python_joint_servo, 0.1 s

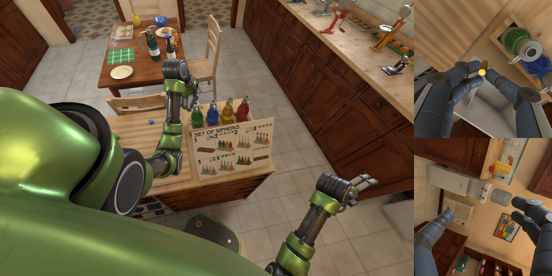R joints 9 -7 121 -34 -92 20, 513 -438 249, 64 -73 -24, 42 7 91, 80, tips 0 -49 145, 12 47 146, -12 48 146. L joints 19 23 112 18 -106 156, 550 357 291, -12 3 -99, 96 -26 -12, 2, tips 0 11 146, 12 -11 148, -12 -6 146. Torso joints 743. Base. Camera 95 31 885, 47 24 -85, 45 -89 0
right.servo_j([0.153, -0.117, 2.117, -0.600, -1.605, 0.348])
right.gripper.move(0.080)
right.move_thumb(0.000, -0.049, 0.145)
right.move_index(0.012, 0.047, 0.146)
right.move_middle(-0.012, 0.048, 0.146)
left.servo_j([0.331, 0.404, 1.958, 0.323, -1.849, 2.720])
left.gripper.move(0.002)
left.move_thumb(0.000, 0.011, 0.146)
left.move_index(0.012, -0.011, 0.148)
left.move_middle(-0.012, -0.006, 0.146)
torso.move(0.743)
base.move(0.000, 0.000, 0.000)

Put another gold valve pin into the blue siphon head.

right.servo_j([0.154, -0.117, 2.118, -0.600, -1.604, 0.347])
right.move_thumb(0.000, -0.050, 0.145)
right.move_index(0.012, 0.048, 0.146)
right.move_middle(-0.012, 0.049, 0.146)
left.servo_j([0.223, 0.533, 1.806, 0.287, -1.801, 2.767])
left.gripper.move(0.000)
left.move_thumb(0.000, 0.008, 0.145)
left.move_index(0.012, -0.004, 0.146)
